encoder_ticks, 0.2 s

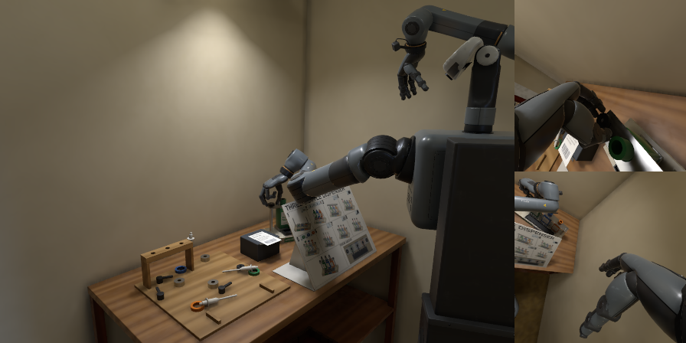R joints 143 30 -81 63 -69 104 -149, 388 117 640, -7 -39 -92, 89 39 -23, 96, tips 17 -13 122, 29 106 123, 6 107 125, -18 107 121. L joints 20 58 -10 74 23 -106 108, 485 648 167, -1 1 -100, 43 -90 -1, 32, tips 17 -22 124, 26 -71 125, 6 -71 124, -13 -40 66. Torso joints 742. Base. Camera -967 267 653, 93 29 -23, 29 -96 -1
3675,2395,1129,2760,1265,3235,356,96,17,-13,122,29,106,123,6,107,125,-18,107,121,2274,2704,1930,2892,2312,841,3272,32,17,-22,124,26,-71,125,6,-71,124,-13,-40,66,742,0,0,2048

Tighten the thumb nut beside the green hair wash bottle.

3673,2395,1128,2758,1264,3233,353,96,17,-13,122,29,106,124,6,107,125,-18,107,121,2267,2707,1930,2903,2311,853,3257,33,17,-22,124,25,-71,125,6,-71,124,-13,-40,66,742,0,0,2048
